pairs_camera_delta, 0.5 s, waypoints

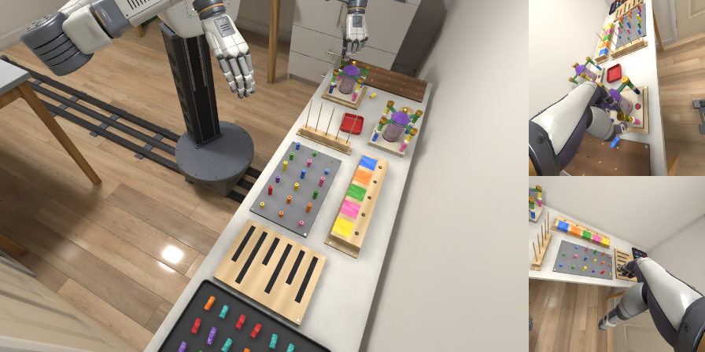R -69 -242 696, -4 58 81, 61 66 -44, 96, tips 15 -12 123, 21 106 124, 4 106 125, -13 107 122, -28 104 102. L 302 -449 1065, -4 58 81, -3 -82 58, 15, tips 15 -25 124, 15 -68 125, 7 -44 74, -10 -41 66, -22 -39 59. Base. Camera 1517, 4 -58 -81

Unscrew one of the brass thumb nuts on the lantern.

R: position x=+0 y=+1 z=+0 | L: position x=-1 y=+1 z=+0 rotation rx=-1.8 ry=+31.7 rz=+44.5 grip=+1 thumb thumb_x=+0 thumb_y=+0 thumb_z=+0 index index_x=+0 index_y=+0 index_z=+0 middle middle_x=+0 middle_y=+0 middle_z=+0 ring ring_x=+0 ring_y=+0 ring_z=-1 little little_x=+0 little_y=+0 little_z=+0 | base forward=+0 left=+0 turn_left=+0.0
